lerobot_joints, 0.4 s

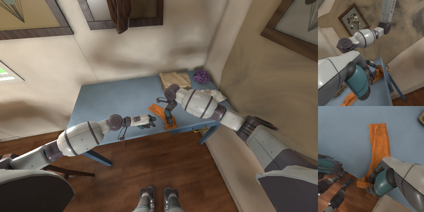R joints 51 32 -66 98 62 -100 46, 479 -82 844, -74 -16 -65, 64 14 -76, 4, tips 21 43 154, 30 68 154, 6 68 154. L joints 25 53 -55 113 116 -22 -76, 452 40 874, 17 -56 -81, -24 77 -59, 0, tips 30 -54 100, 26 -59 153, 8 -55 93. Torso joints 570. Base. Head 0 52. Camera 100 0 1543, 61 0 -79, 0 -100 0
{"right_j1.pos": 51.2, "right_j2.pos": 32.2, "right_j3.pos": -66.4, "right_j4.pos": 97.8, "right_j5.pos": 61.7, "right_j6.pos": -99.6, "right_j7.pos": 45.8, "right_grip.pos": 4, "right_thumb_x.pos": 21.1, "right_thumb_y.pos": 43.0, "right_thumb_z.pos": 153.8, "right_index_x.pos": 29.5, "right_index_y.pos": 67.6, "right_index_z.pos": 154.3, "right_middle_x.pos": 5.8, "right_middle_y.pos": 67.6, "right_middle_z.pos": 154.4, "left_j1.pos": 24.9, "left_j2.pos": 53.4, "left_j3.pos": -55.4, "left_j4.pos": 113.0, "left_j5.pos": 116.2, "left_j6.pos": -22.1, "left_j7.pos": -76.3, "left_grip.pos": 0, "left_thumb_x.pos": 29.8, "left_thumb_y.pos": -53.8, "left_thumb_z.pos": 100.0, "left_index_x.pos": 26.3, "left_index_y.pos": -59.3, "left_index_z.pos": 153.5, "left_middle_x.pos": 8.4, "left_middle_y.pos": -54.6, "left_middle_z.pos": 93.1, "t1.pos": 569.8, "forward.pos": 0.0, "left.pos": 0.0, "turn_left.pos": 0.0, "pan.pos": 0.1, "tilt.pos": 52.1}

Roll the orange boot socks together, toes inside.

{"right_j1.pos": 48.8, "right_j2.pos": 36.4, "right_j3.pos": -66.3, "right_j4.pos": 106.7, "right_j5.pos": 51.2, "right_j6.pos": -91.5, "right_j7.pos": 49.1, "right_grip.pos": 8, "right_thumb_x.pos": 21.2, "right_thumb_y.pos": 43.3, "right_thumb_z.pos": 152.6, "right_index_x.pos": 29.6, "right_index_y.pos": 74.1, "right_index_z.pos": 154.5, "right_middle_x.pos": 5.8, "right_middle_y.pos": 74.0, "right_middle_z.pos": 154.5, "left_j1.pos": 25.0, "left_j2.pos": 53.4, "left_j3.pos": -55.4, "left_j4.pos": 113.1, "left_j5.pos": 116.1, "left_j6.pos": -22.0, "left_j7.pos": -76.2, "left_grip.pos": 0, "left_thumb_x.pos": 30.2, "left_thumb_y.pos": -54.9, "left_thumb_z.pos": 99.9, "left_index_x.pos": 26.3, "left_index_y.pos": -59.7, "left_index_z.pos": 153.2, "left_middle_x.pos": 8.4, "left_middle_y.pos": -54.3, "left_middle_z.pos": 93.3, "t1.pos": 569.8, "forward.pos": 0.0, "left.pos": 0.0, "turn_left.pos": 0.0, "pan.pos": 0.2, "tilt.pos": 52.1}
